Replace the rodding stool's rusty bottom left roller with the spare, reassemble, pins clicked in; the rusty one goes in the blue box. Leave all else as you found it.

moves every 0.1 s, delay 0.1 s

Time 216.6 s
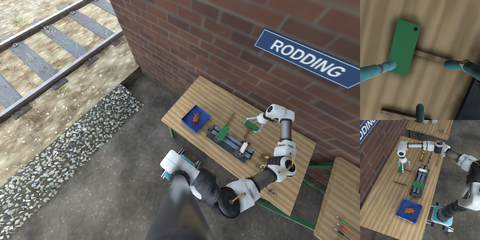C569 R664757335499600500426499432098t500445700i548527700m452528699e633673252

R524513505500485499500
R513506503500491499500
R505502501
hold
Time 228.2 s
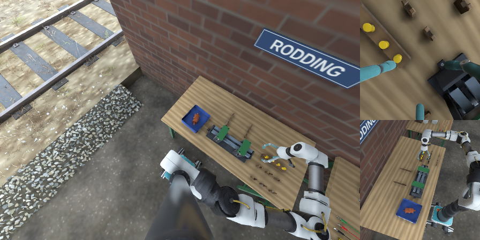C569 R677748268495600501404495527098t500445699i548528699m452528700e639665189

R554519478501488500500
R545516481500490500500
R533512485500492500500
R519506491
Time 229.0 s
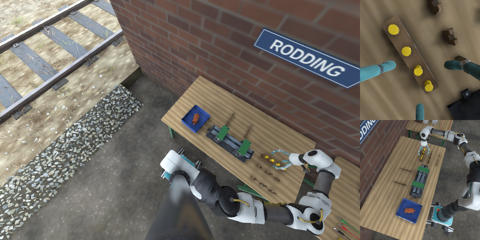C569 R696755260493600501401493513098t500445699i548528699m452528700e640668195

R499510500t500506500i495497500m505497500
R499521501t500511500i490494500m510495500
R498530501t500512500i489494500m510494500
R498530501t500512500i490494500m510494500
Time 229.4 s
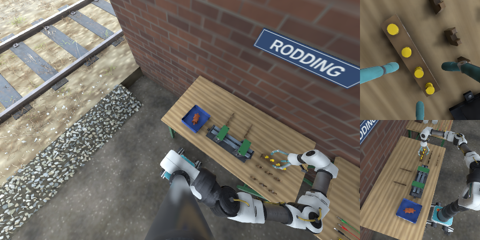C569 R696761260493600500401493514078t500455700i539523699m460523700e640670196

R498523500t500512500i490494500m510494500
R498516499t500512500i490494500m511494500
Rt500506499i493496499m508496499
R498503500t500523494i471483491m529483491
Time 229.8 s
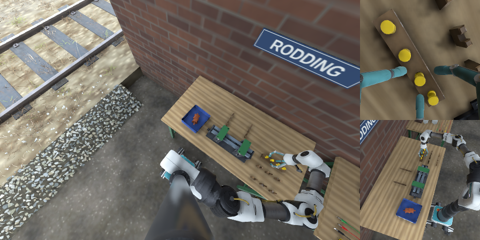C569 R696768260493600501401493514051t500469699i528516699m472516700e639673198

Rt500502500i498499500m502499500
Rt500516496i481489494m519489494
Rt500489503i514508504m486508504
Ri509505503
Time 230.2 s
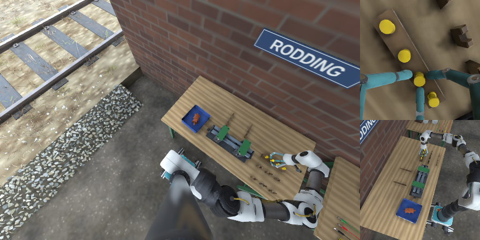C569 R696769260494600501401494514018t500482696i512507695m488507695e639673198

Rt500507503i495497504m506497504
Rm514492502
Ri486492500
Rm505497500
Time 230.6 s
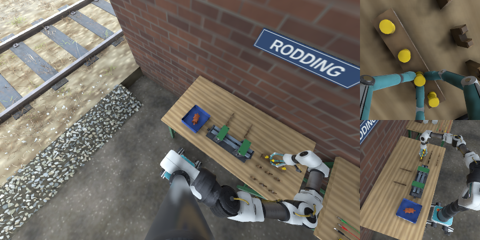C569 R696769260494600501401494513012t500487700i510506700m490506701e639673198

Rt500504499i495497499m504497498
Rt500506500i493496499m506496497
Rt500508499i490494498m508495496
Rt500509498i488493496m509494495
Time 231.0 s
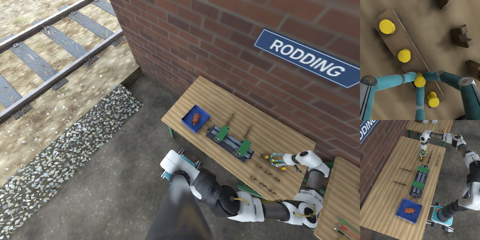C569 R696768260494600501401494514010t500488701i509506701m491505700e639673198

Rt500510497i487492495m511493495
Rt500511496i486491493m512492494
hold
hold
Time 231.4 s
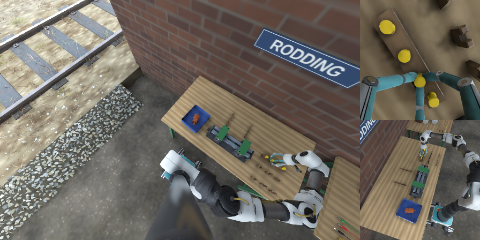C569 R696769260494600500401494514009t500488700i509506700m491505700e639673198

hold
R498489500
R498480500
R498472500
R498470500
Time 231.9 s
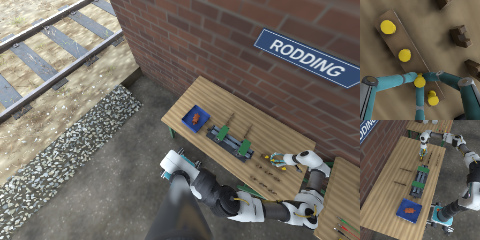C569 R696765260494600501401494513009t500488700i509506700m491505700e639671196

R494468501
R487468502
R471468505
R454471508
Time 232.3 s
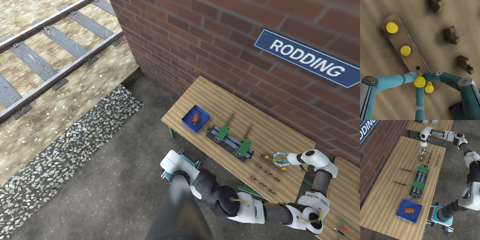C569 R693754261494600501401494514009t500488700i509506700m491505699e639667193

R441473511
R435475512
R433476513
R432477513
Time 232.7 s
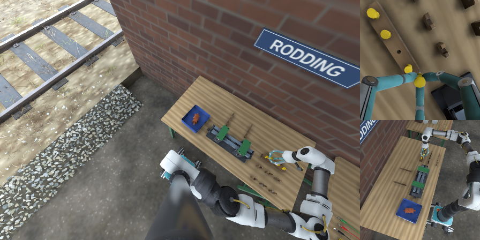C569 R676747265495600501401495514009t500488700i508506700m491505699e638664185

R432477513
R432477513e499492494
R432477513
R432477513
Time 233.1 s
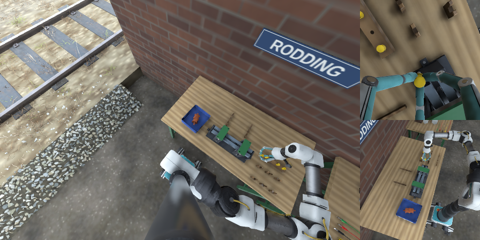C569 R654739269495600501401495514009t500488700i508506700m491505699e637661182

R433479513
R436481513
R446486510
R458490508
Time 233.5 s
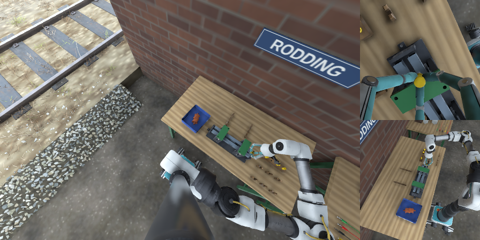C569 R633733274495600501401494514009t500488700i508506700m491505699e639661185

R474494504
hold
R495498500
hold
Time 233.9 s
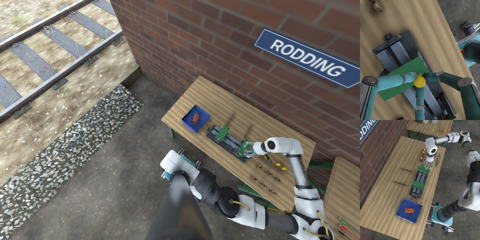C569 R624731275494600501401494514009t500488700i508506700m491505699e639661187

hold
hold
R489502502499500499500
R482505504498500497500
R482508504
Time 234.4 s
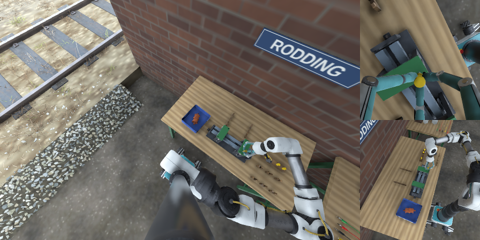C569 R622732276495600500401495514009t500488700i508506700m491505699e640662189

R488508503
R495508501
R497508500
R498506500
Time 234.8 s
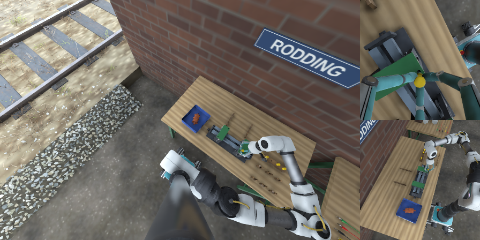C569 R620735276496600499401496514009t500488700i508506700m491505699e640663190

hold
hold
hold
R499503500
R499507500
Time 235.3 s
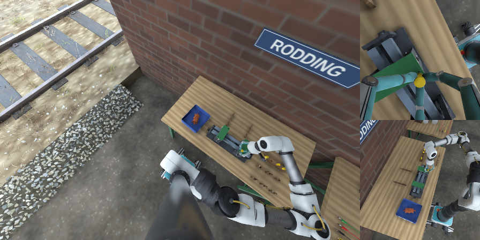C569 R620736276496600499401496514009t500488700i508506700m491505699e640664190

R499510500
R498511500
R498510500
Rt500501499i499498499m503499500
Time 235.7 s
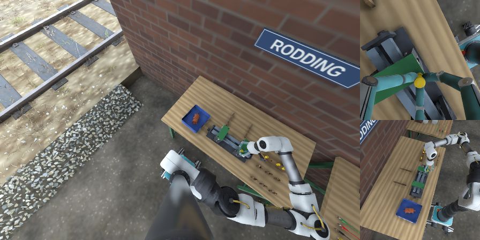C569 R620739276496600499401496514009t500489700i508506700m491505699e640665191

R498503500t500502499i498497499m505498501
Rt500503498i497495499m507497501
Rt500505498i495494499m509496500
Rt500506498i493493498m510494498
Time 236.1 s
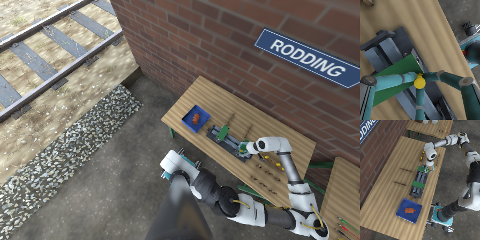C569 R620740276496600499401496514010t500487699i510505700m491506701e640665190

Rt500503499i496497498m505497498
Rt500500501i500501499m499500499
Rt500499500i501501499m498501499
Rt500498500i502501500m498501500
Rt500498500i502501500m498501500
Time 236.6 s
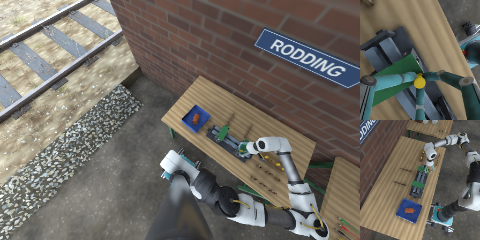C569 R620740276496600499401496514012t500486700i511506700m490506701e640665190

Rt500497500i503502500m497502500
Rt500491500i507504500m490506499
Rt500486500i510506500m487507499
Rt500484500i513508500m486508499
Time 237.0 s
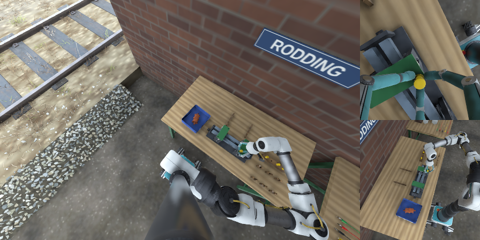C569 R620740276496600499401496514026t500479700i516509700m483510701e640665190

Rt500491500
Rt500498500
Rm499500500
R498492500
